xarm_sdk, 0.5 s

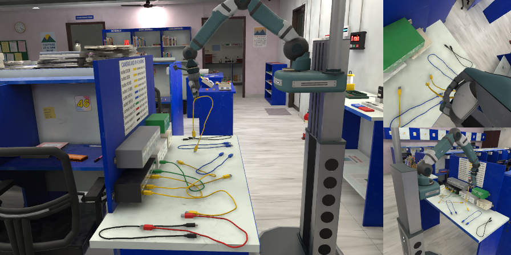R 543 -19 293, -15 62 -77, -8 -79 -61, 0, tips 17 39 107, 19 51 108, 7 45 63. Base. Camera 421 1571 546, 9 -97 -24, -100 -8 -3
arm.set_servo_cartesian([543.3, -19.4, 293.4, -141.6, 9.5, 1.6])
arm.set_gripper_position(0)
arm.move_thumb(17.3, 38.8, 106.5)
arm.move_index(19.2, 51.4, 108.1)
arm.move_middle(6.7, 45.0, 62.5)
base.move(0.0, 0.0, 0.0)

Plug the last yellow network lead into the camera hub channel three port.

arm.set_servo_cartesian([539.0, 2.4, 212.1, -141.8, 10.1, 2.2])
arm.move_thumb(18.7, 45.5, 102.7)
arm.move_index(20.1, 45.9, 105.1)
arm.move_middle(6.7, 45.3, 63.3)
